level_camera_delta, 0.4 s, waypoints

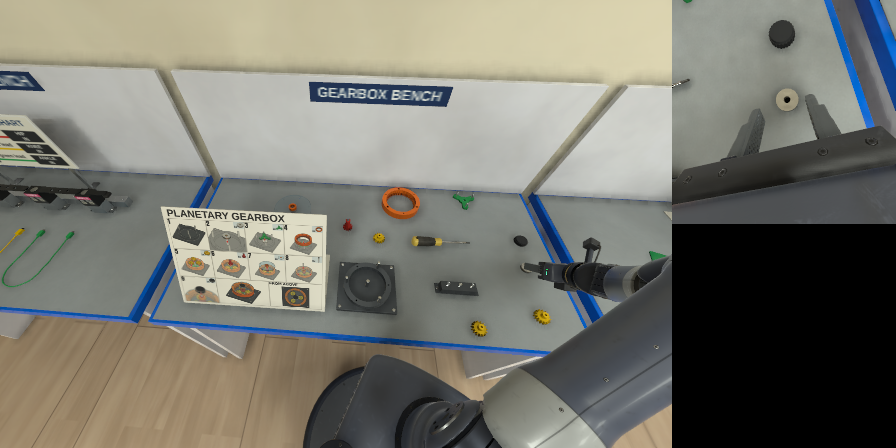R 612 694 364, 5 80 59, 100 0 -9, 52. Base. Camera 752, 0 80 61, 100 0 0

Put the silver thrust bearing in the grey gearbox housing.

R503542527500500500500 B500500500
